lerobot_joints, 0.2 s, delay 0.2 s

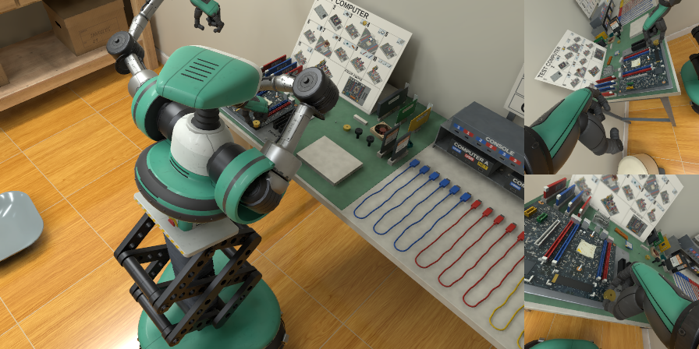R joints 138 -6 -102 112 86 -88 130, 363 126 889, 1 1 -100, 97 -25 1, 8, tips 15 31 124, 16 63 125, 7 45 63, -10 43 56, -21 41 51. L joints 133 85 -92 75 121 -100 -60, 458 497 1023, 0 0 -100, -50 87 0, 22, tips 17 -21 106, 17 -72 108, 6 -44 74, -10 -41 66, -21 -39 59. Torso joints 148. Base. Camera -407 -819 1964, 43 51 -74, 76 -65 -1
{"right_j1.pos": 137.9, "right_j2.pos": -5.9, "right_j3.pos": -101.8, "right_j4.pos": 112.0, "right_j5.pos": 86.4, "right_j6.pos": -87.7, "right_j7.pos": 130.4, "right_grip.pos": 8, "right_thumb_x.pos": 14.8, "right_thumb_y.pos": 31.1, "right_thumb_z.pos": 123.7, "right_index_x.pos": 15.9, "right_index_y.pos": 63.5, "right_index_z.pos": 125.4, "right_middle_x.pos": 6.9, "right_middle_y.pos": 44.8, "right_middle_z.pos": 62.6, "right_ring_x.pos": -9.8, "right_ring_y.pos": 42.6, "right_ring_z.pos": 56.4, "right_little_x.pos": -21.4, "right_little_y.pos": 41.4, "right_little_z.pos": 51.0, "left_j1.pos": 132.9, "left_j2.pos": 84.7, "left_j3.pos": -92.3, "left_j4.pos": 74.7, "left_j5.pos": 120.7, "left_j6.pos": -99.8, "left_j7.pos": -60.1, "left_grip.pos": 23, "left_thumb_x.pos": 16.5, "left_thumb_y.pos": -20.9, "left_thumb_z.pos": 106.5, "left_index_x.pos": 17.0, "left_index_y.pos": -72.1, "left_index_z.pos": 107.9, "left_middle_x.pos": 6.3, "left_middle_y.pos": -43.7, "left_middle_z.pos": 73.9, "left_ring_x.pos": -9.6, "left_ring_y.pos": -40.6, "left_ring_z.pos": 66.4, "left_little_x.pos": -21.0, "left_little_y.pos": -39.5, "left_little_z.pos": 59.4, "t1.pos": 147.9, "forward.pos": 0.0, "left.pos": 0.0, "turn_left.pos": 0.0}

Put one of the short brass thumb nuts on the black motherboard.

{"right_j1.pos": 122.8, "right_j2.pos": -14.0, "right_j3.pos": -95.7, "right_j4.pos": 93.7, "right_j5.pos": 93.4, "right_j6.pos": -113.5, "right_j7.pos": 157.5, "right_grip.pos": 0, "right_thumb_x.pos": 15.4, "right_thumb_y.pos": 34.4, "right_thumb_z.pos": 122.8, "right_index_x.pos": 16.4, "right_index_y.pos": 59.6, "right_index_z.pos": 124.3, "right_middle_x.pos": 6.9, "right_middle_y.pos": 44.9, "right_middle_z.pos": 63.4, "right_ring_x.pos": -9.9, "right_ring_y.pos": 42.7, "right_ring_z.pos": 56.3, "right_little_x.pos": -21.1, "right_little_y.pos": 41.5, "right_little_z.pos": 50.8, "left_j1.pos": 133.1, "left_j2.pos": 84.8, "left_j3.pos": -92.2, "left_j4.pos": 75.0, "left_j5.pos": 120.6, "left_j6.pos": -99.9, "left_j7.pos": -59.8, "left_grip.pos": 23, "left_thumb_x.pos": 16.8, "left_thumb_y.pos": -20.6, "left_thumb_z.pos": 106.7, "left_index_x.pos": 17.0, "left_index_y.pos": -72.0, "left_index_z.pos": 107.9, "left_middle_x.pos": 6.3, "left_middle_y.pos": -43.0, "left_middle_z.pos": 73.8, "left_ring_x.pos": -9.6, "left_ring_y.pos": -41.0, "left_ring_z.pos": 65.8, "left_little_x.pos": -21.7, "left_little_y.pos": -39.5, "left_little_z.pos": 59.6, "t1.pos": 147.2, "forward.pos": 0.1, "left.pos": 0.1, "turn_left.pos": 0.0}
